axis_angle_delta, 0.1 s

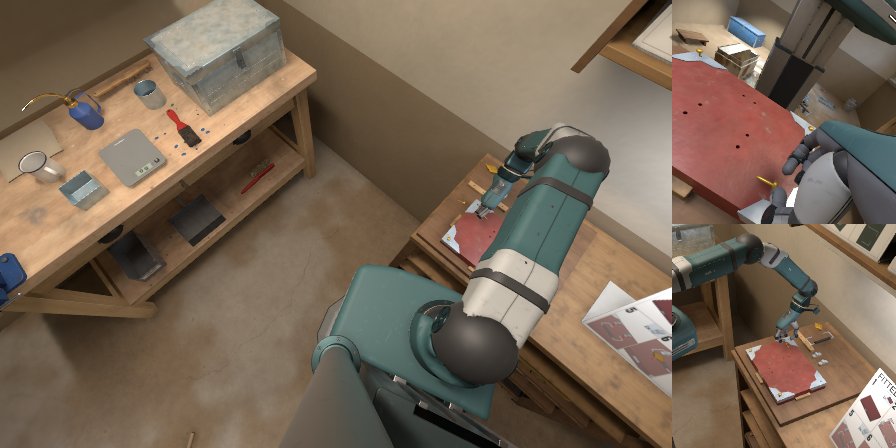R 534 -115 71, -5 -17 -99, -91 41 -3, 9, tips 18 30 107, 18 64 108, 6 44 74. Camera -8 196 907, 33 15 -93, 41 -91 0

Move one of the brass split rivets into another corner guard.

position: 0.0 0.3 -0.4; rotation: 0.64 0.29 0.71 2.8; gripper: 0.9; thumb: 0.0 0.1 -0.1; index: -0.1 0.0 0.0; middle: 0.0 0.0 0.0
